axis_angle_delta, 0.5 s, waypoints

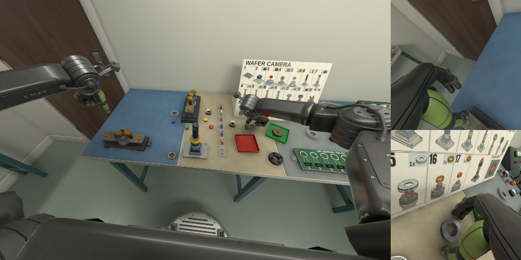R 595 -251 15, 1 -1 -100, 50 -86 1, 58, tips 15 10 124, 24 83 126, 6 84 125, -10 40 66, -22 39 60. L 482 439 174, 0 0 -100, -51 -86 0, 41, tips 15 -19 124, 24 -74 125, 6 -75 125, -10 -40 66, -22 -39 60. Base. Head 6 50. Camera 100 9 545, 63 6 -77, 10 -99 0

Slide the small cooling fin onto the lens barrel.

right position: 0.1 0.0 -0.1; rotation: -0.24 -0.96 0.18 0.1; gripper: 4.8; thumb: 0.0 0.6 0.0; index: 0.0 -0.5 0.0; middle: 0.0 -0.5 0.0; ring: 0.0 0.0 0.0; little: 0.0 0.0 0.0
left position: 0.0 0.0 0.0; gripper: 4.1; thumb: 0.0 0.0 0.0; index: 0.0 -0.1 0.0; middle: 0.0 -0.1 0.1; ring: 0.0 0.0 0.0; little: 0.0 -0.1 -0.1
base: 0.0 0.0 0.0
